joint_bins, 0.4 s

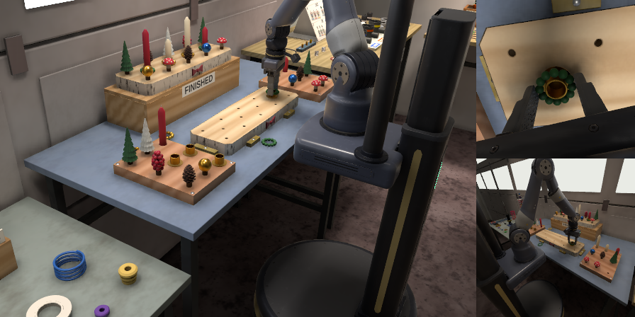R joints 27 36 105 0 40 -37, 397 -174 68, 0 0 -100, -16 99 0, 48. Torso joints 522. Base. Camera -281 1282 680, 42 -76 -49, -86 -50 4

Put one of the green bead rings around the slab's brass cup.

128 133 128 128 123 128 88 128 128 128 128
